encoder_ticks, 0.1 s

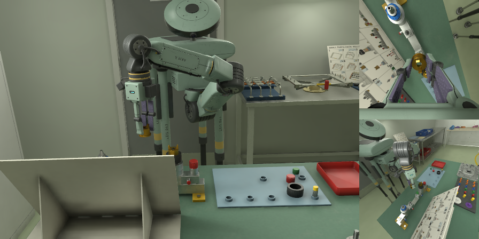R joints -8 122 73 80 60 110 54, 605 -315 1087, 0 0 -100, -70 71 1, 31. Torso joints 577. Base. Camera 1548 -450 1425, -92 24 -32, 27 96 -5
1956,3431,2876,2954,2729,3303,2658,31,577,0,0,2048

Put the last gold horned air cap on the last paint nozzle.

2062,3434,2912,2885,2749,3300,2561,27,579,0,0,2048
